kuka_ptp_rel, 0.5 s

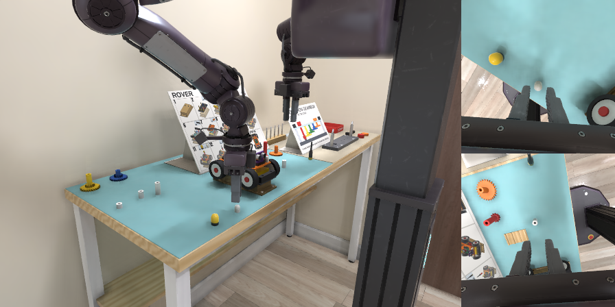R joints 97 61 -120 136 -70 -15 81, 295 -218 182, 0 0 -100, -99 17 0, 21. L joints 70 42 -125 123 -53 -38 15, 227 155 47, 0 0 -100, 53 -85 0, 24. Torso joints 853. Base. Camera -200 694 364, 61 -74 -29, -77 -64 1

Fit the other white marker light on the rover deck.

L: PTP_REL {A1 -3.40, A2 -1.54, A3 -1.09, A4 -5.18, A5 5.02, A6 -0.43, A7 -4.51}
